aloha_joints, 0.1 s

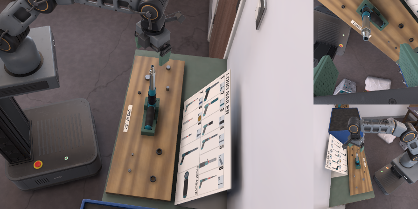R joints 31 37 52 0 91 119, 533 -286 387, 0 1 -100, 50 -87 -1, 93. Torso joints 484. Camera 356 -950 1132, 16 52 -84, 97 -26 2
[0.546, 0.649, 0.912, 0.007, 1.587, 2.070, 0.99, 0.484]

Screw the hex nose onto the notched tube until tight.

[0.546, 0.652, 0.900, 0.007, 1.596, 2.070, 0.99, 0.484]
